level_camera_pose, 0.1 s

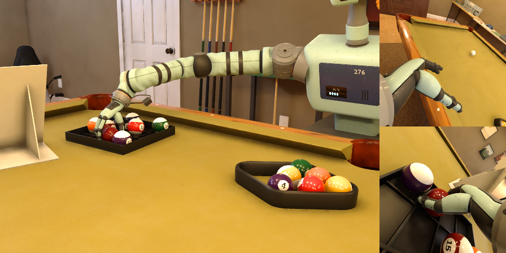R -259 354 1151, -13 99 -6, -62 -13 -77, 25, tips 60 24 94, 18 69 105, 3 54 105. L 796 106 825, -81 47 -36, -54 -35 76, 81, tips 13 10 103, 18 -89 104, 3 -89 105. Base. Camera 379, 0 27 96, 100 0 0
R435589538487599494438487423025t500500500i500500500m500500500 L699526456419547464446465576081t500500500i500500500m500500500 B500500500

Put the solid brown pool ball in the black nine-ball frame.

R435588538487599494438487423011t492506504i500496501m500498500 L699527456
